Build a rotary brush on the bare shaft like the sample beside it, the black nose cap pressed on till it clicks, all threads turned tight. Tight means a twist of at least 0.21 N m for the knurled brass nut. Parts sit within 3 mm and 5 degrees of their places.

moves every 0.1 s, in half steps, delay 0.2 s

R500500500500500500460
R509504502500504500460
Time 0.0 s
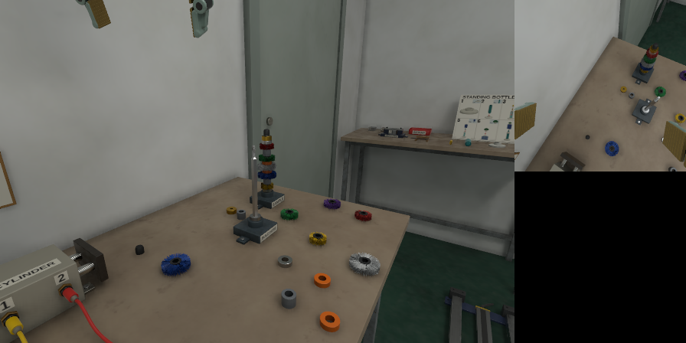C517 R454473382499589545596513477176e521337266

R523512503501512498460
R540526505503526497460
R556538507502542494460
R565546506501558493460
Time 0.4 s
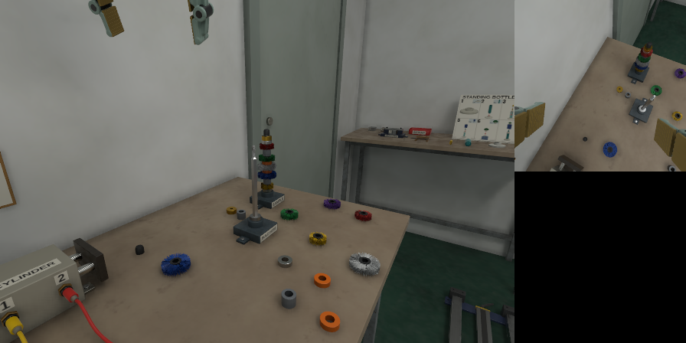C517 R456475382501589545595513473158e521337267

R566550505499570492460
R563552502499580489460
R560558500496588489460
R552560496495592491470
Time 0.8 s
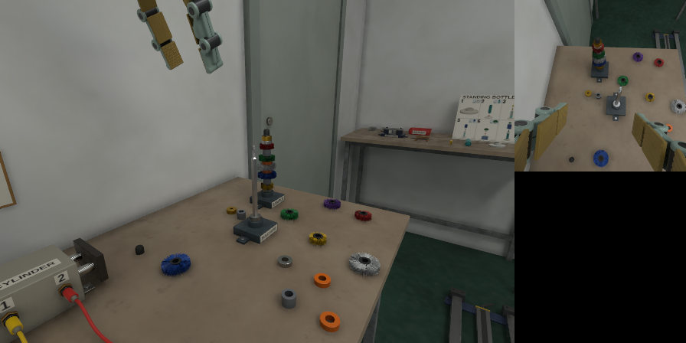C517 R472485383525589538572510431093e514341275

R548558492494592492500
R542558490492592494500
R540556489493592496500
R537556489493592499500
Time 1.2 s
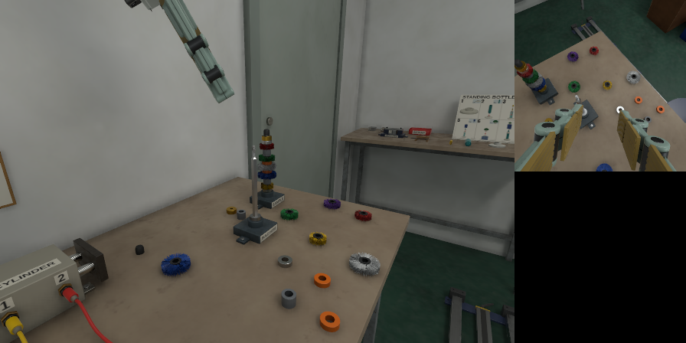C517 R482497382545588513520505402056e502353295

R536554491493592499500
R535554492493592502500
R534554494493592502500
R534552497493592502500
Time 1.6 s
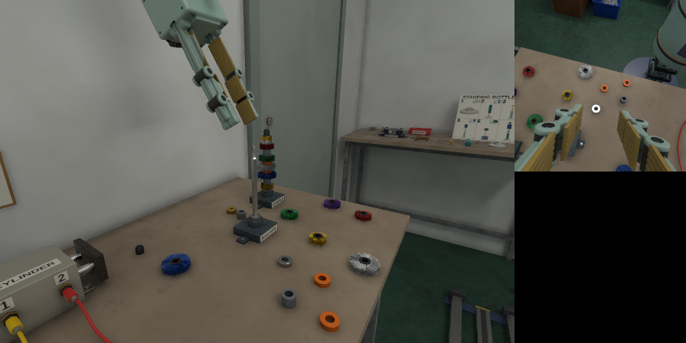C517 R491510380540587473444500417056e502366316

R533554498493592502500
R534552499493592502500
R533552504492592504500
R533554507492592506500
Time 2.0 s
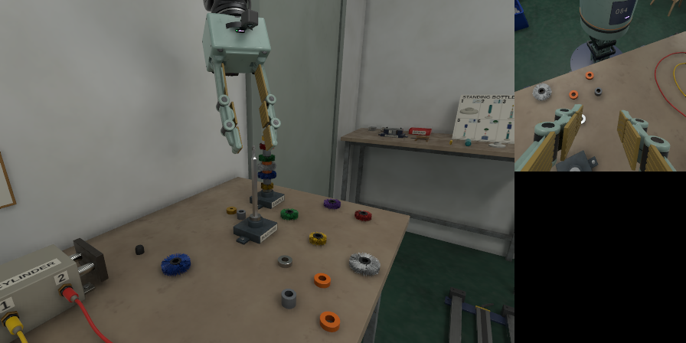C517 R497520379516586451406498465056e515375333

R535552508492592506500
R536552506492592506500
R536554509494592508500
R541554510494590511500
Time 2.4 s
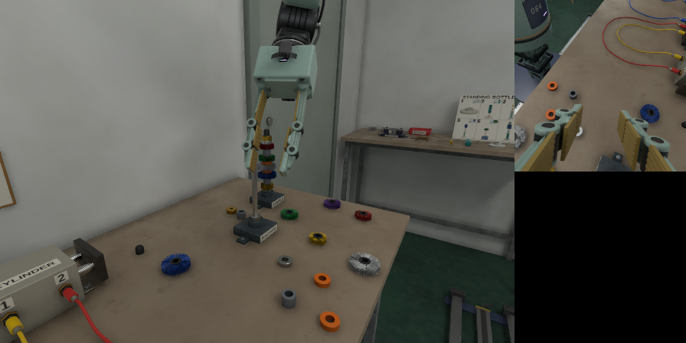C517 R505534380473581448409496542056e536379343

R545554511494592511500
R545554511495586509500
R544548510499576507500
R541544513501568506500
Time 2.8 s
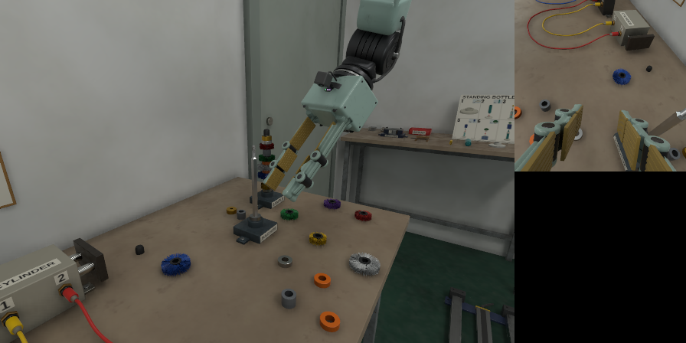C517 R514546383439575474457497590056e559380345

R542542511499562504500
R542544511497558503500
R545546514499556502500
R550550518499554502500
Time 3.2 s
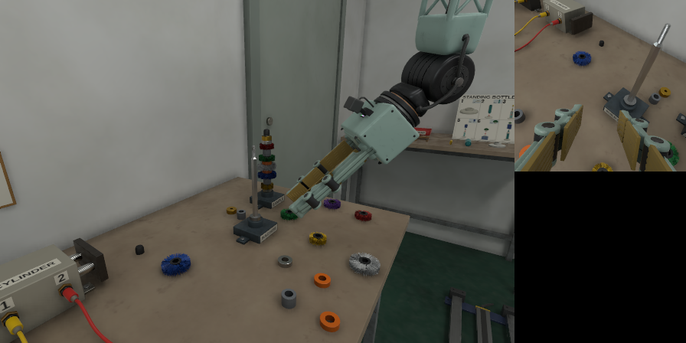C517 R523556385429571506507498600056e575382346

R546544517499542502500
R534532512500526500500
R518516507501512498500
R506506502
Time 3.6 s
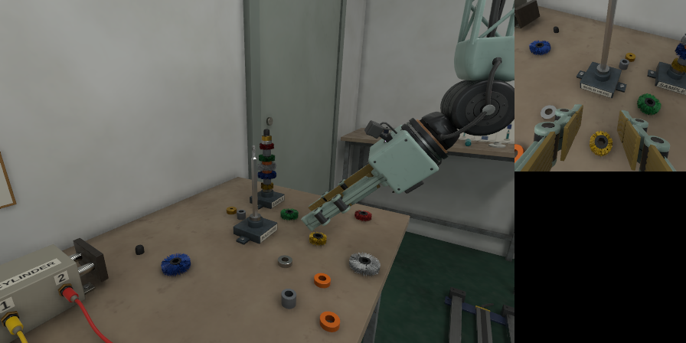C517 R533566389434569529541501591056e585389350

hold
hold
hold
hold
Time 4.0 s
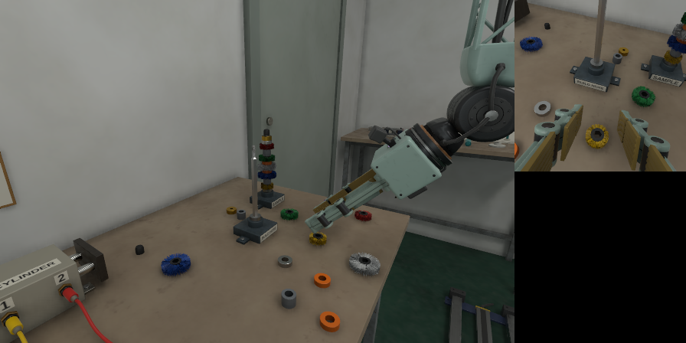C517 R535567389435569532544500590056e587391351

R501518498500504500500
R501534498500508500500
R500540500
R501536498500502500460
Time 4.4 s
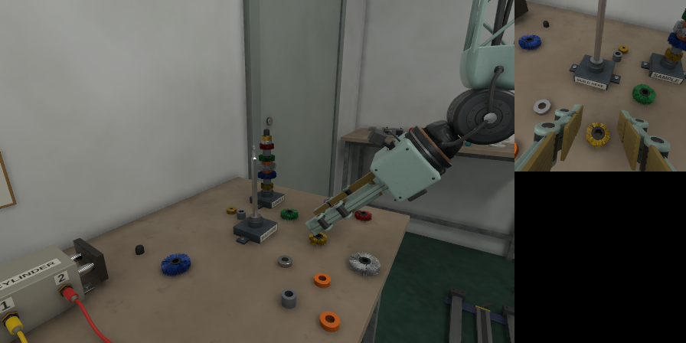C517 R535570389436569533546500589056e586392352

R502526501500502500460
R500512500498502499460
hold
R500500500501500498460
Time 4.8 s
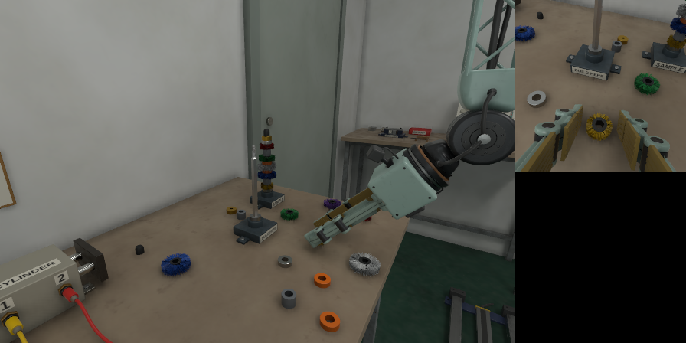C517 R535577389436569534548500588051e588400357

R500500500500500500490
R500500500500500500490
R500500500500500500490
hold
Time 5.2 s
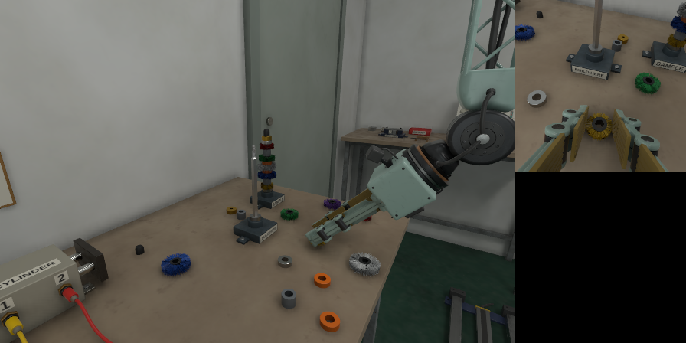C517 R535577389437569535548500588038e587400357

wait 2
R499486502
R496468502500498500500
R488440505500496500500
R477420509500494500500
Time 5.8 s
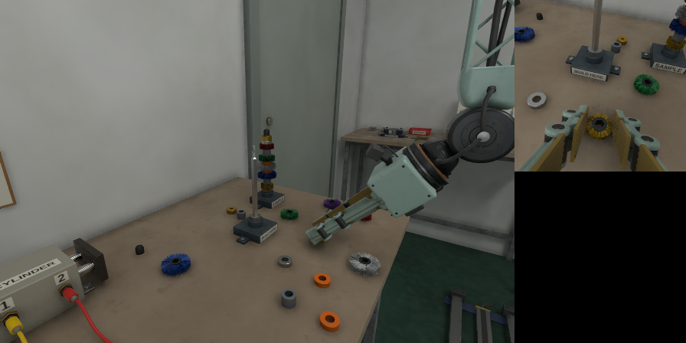C517 R534574389437569535548500588038e587399356

R466408513498492499500
R459406518500490500500
R455408520500488503500
R456408519500488503500
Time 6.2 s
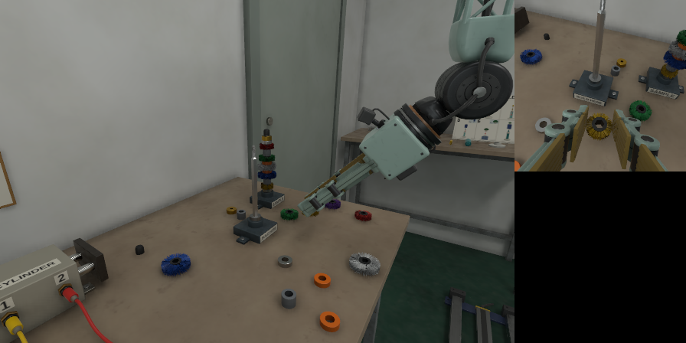C517 R529557392436570531544500590038e580383346

R456406519500488503500
R456406519502490504500
R452408518502490504500
R446416518502490504500
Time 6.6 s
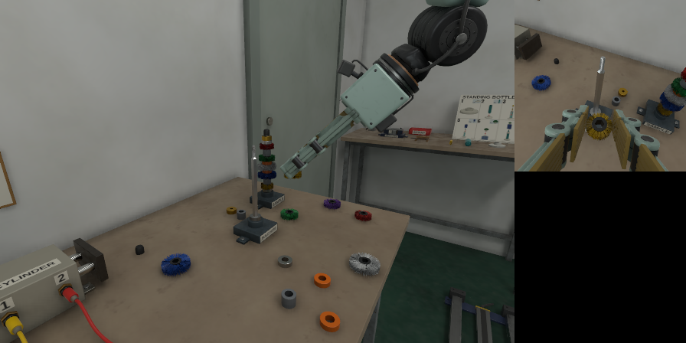C517 R520538395434571526537500593038e570368332

R434436518500492503500
R427458520500494503500
R439484517
R461500510
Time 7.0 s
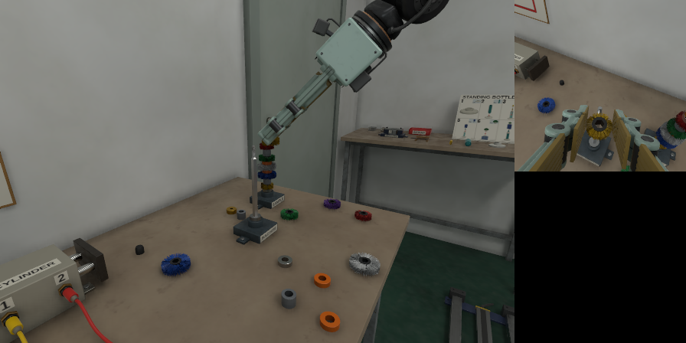C517 R506519400432571521530501595038e561359321

R483504504
R496504502
hold
hold
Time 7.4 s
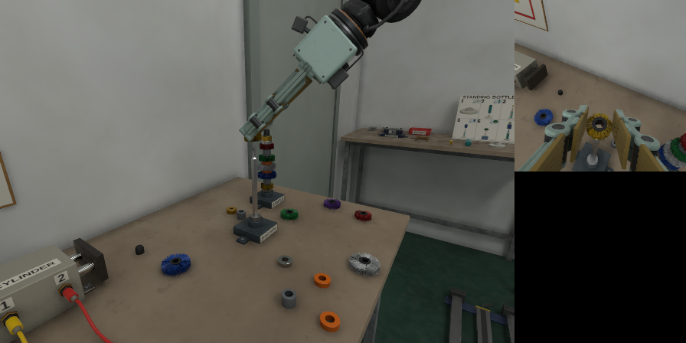C517 R498519402431570521529500596038e556359321

R500512500
R500522500
R500530500
R501532498
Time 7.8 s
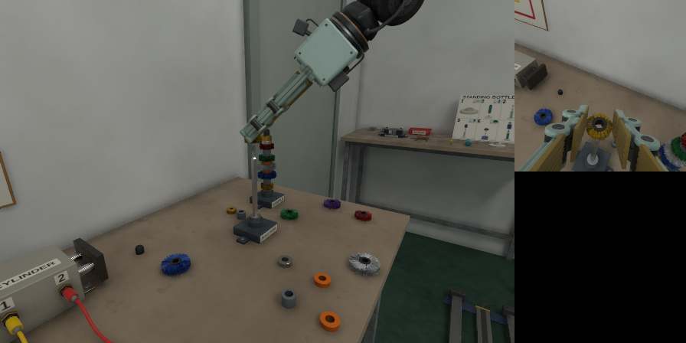C517 R498520402431570521529500596038e556360322

R500534500
R500536500
R501540498
R500550500
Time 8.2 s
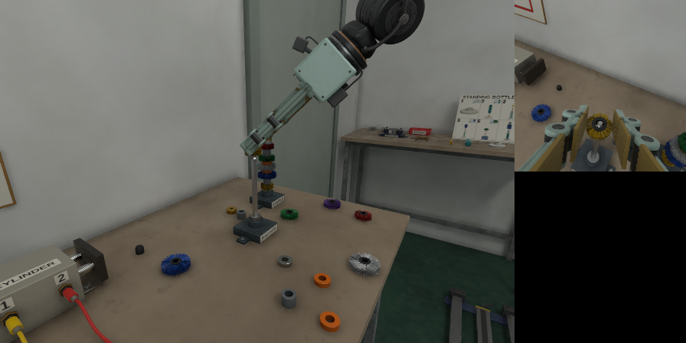C517 R498528402431569521529501596038e556364328

R498570499
R498586499
R498596499
R500594500
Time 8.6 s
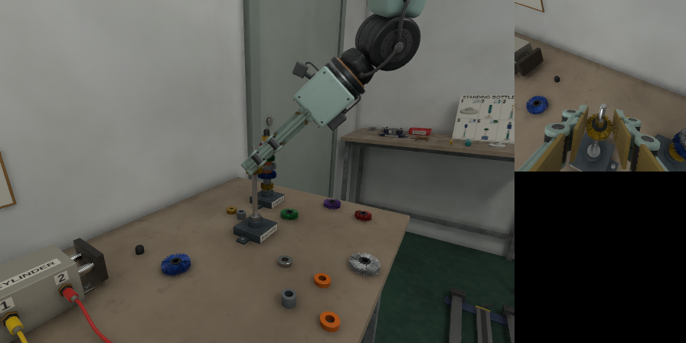C517 R498540402431569522530500596038e556371336

R500584500
R500572500
R498550499
R500526497
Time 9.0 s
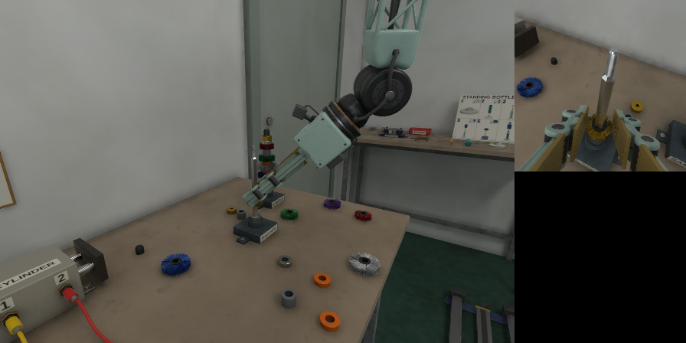C517 R498560402430569521529501596038e557386351

R500510497
hold
hold
R500500500500500500518
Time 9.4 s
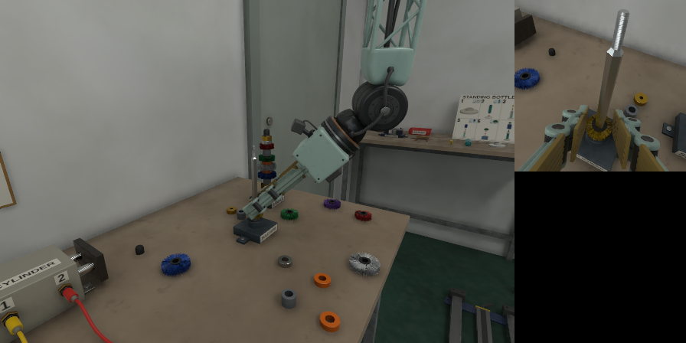C517 R498565402431569521529500596038e556392355

hold
hold
hold
hold
hold
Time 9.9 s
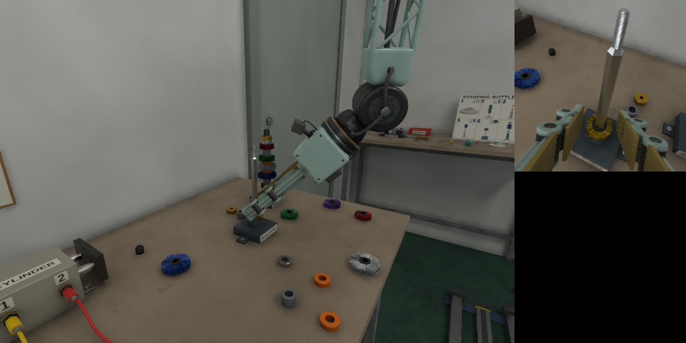C517 R498565402431569521529500596057e556392356

R512494495
R525488485500498500500
R540484461500494500500
R548488436500490500485
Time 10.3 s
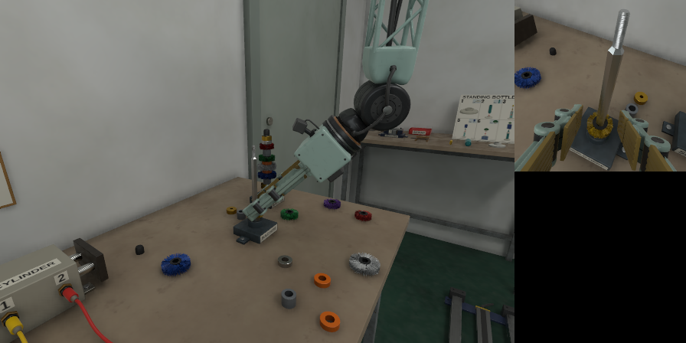C517 R500565401431569521529500596056e557392355

R541494415498484499500
R526502402498478499500
R515510396498472499500
R512512394497468497500
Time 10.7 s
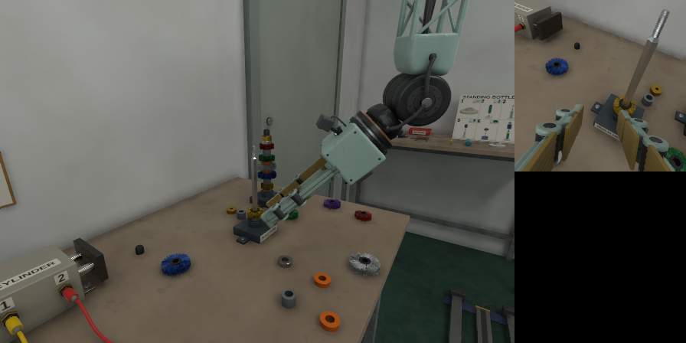C517 R509562388430569517523499597053e566387351

R509512394496468499500
R507514394496470499500
R504514397496474499500
R502512406497478497500
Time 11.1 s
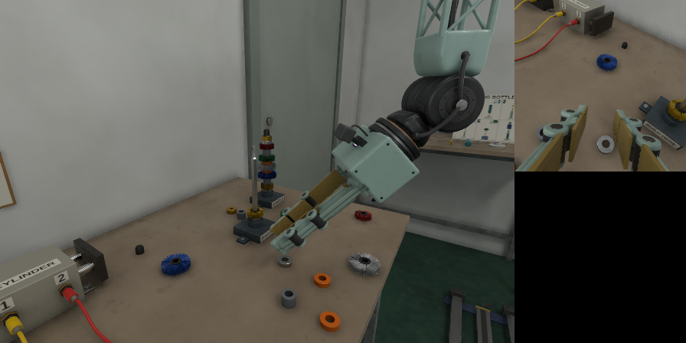C517 R512564365429570503503498600041e570387351

R502510432497486497500
R500506456496492499500
R499504479
hold
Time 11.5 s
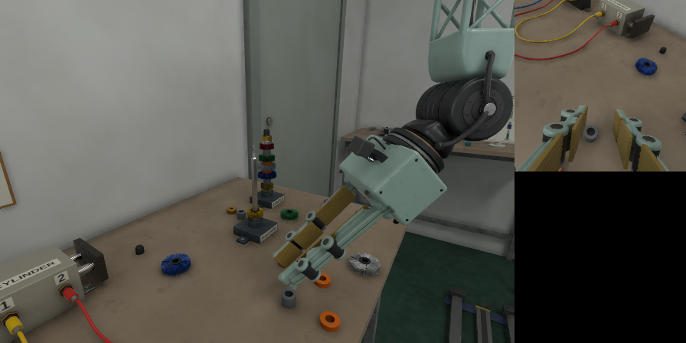C517 R513567345430571493489498599041e572389351

hold
hold
R500518500
R500536500
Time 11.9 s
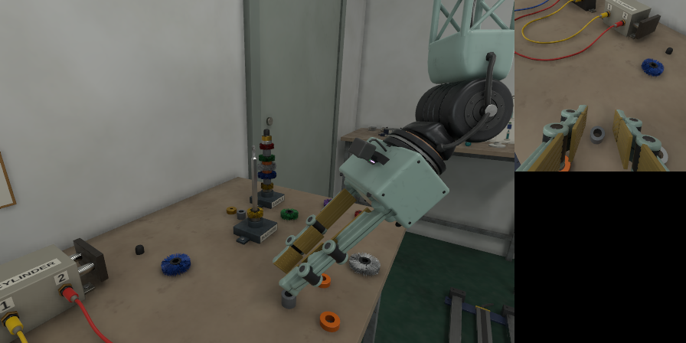C517 R513567344430571491488500599041e572389352

R500542500
R501536498500500500460
R500524500
R500512500
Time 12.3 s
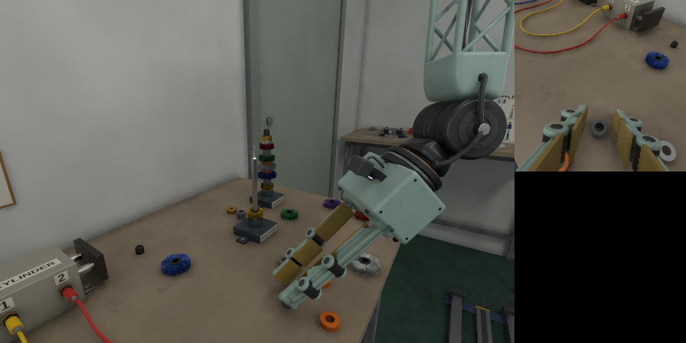C517 R513574343429570491487500599041e573395357

hold
hold
hold
R499484504
